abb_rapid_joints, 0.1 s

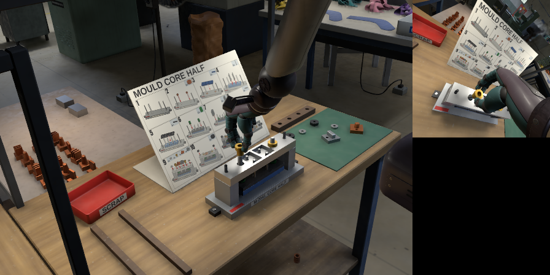R joints -36 48 -15 111 21 -13 6, 534 175 161, 1 1 -100, 100 3 1, 17, tips 14 28 124, 24 60 126, 6 60 126, -10 43 56, -22 41 51. Torso joints 881. Base. Camera -212 664 702, 76 -41 -50, -50 -87 -6
MoveAbsJ [-36.3,48.2,-15.5,110.8,21.3,-13.1,5.6], vmax, fine, tool0;
g_MoveTo 17.2;
Set_thumb [13.8,27.9,124.1];
Set_index [24.2,59.9,126.1];
Set_middle [6.4,60.5,125.6];
Set_ring [-9.9,42.9,55.6];
Set_little [-21.6,41.5,50.7];
Set_torso [880.6];
Set_base [0.0,0.0,0.0];

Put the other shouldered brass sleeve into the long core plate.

MoveAbsJ [-35.5,49.2,-14.7,110.5,21.0,-14.0,5.8], vmax, fine, tool0;
g_MoveTo 1.7;
Set_thumb [16.1,46.5,118.4];
Set_index [21.8,47.9,122.0];
Set_middle [6.0,53.6,122.9];
Set_ring [-10.1,42.3,56.1];
Set_little [-21.3,41.5,50.8];
Set_base [0.1,-0.2,0.0];
